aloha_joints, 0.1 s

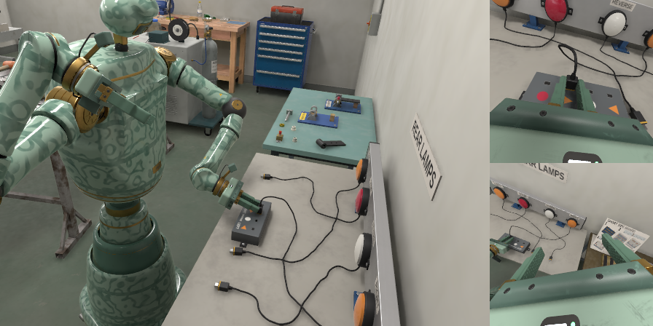R joints 4 75 68 141 -123 115 -33, 337 -375 515, 86 12 -50, 36 -83 42, 110. L joints 73 8 -125 96 30 -111 -20, 498 24 64, 93 0 -36, 0 -100 -1, 20. Torso joints 342. Base. Camera 670 -962 792, -19 85 -49, 97 25 6
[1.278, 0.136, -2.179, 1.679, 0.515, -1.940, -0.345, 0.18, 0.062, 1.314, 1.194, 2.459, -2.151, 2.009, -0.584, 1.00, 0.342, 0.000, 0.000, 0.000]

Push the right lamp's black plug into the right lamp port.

[1.278, 0.136, -2.177, 1.682, 0.516, -1.942, -0.345, 0.30, 0.062, 1.313, 1.195, 2.460, -2.152, 2.010, -0.585, 1.00, 0.342, 0.000, 0.000, 0.000]
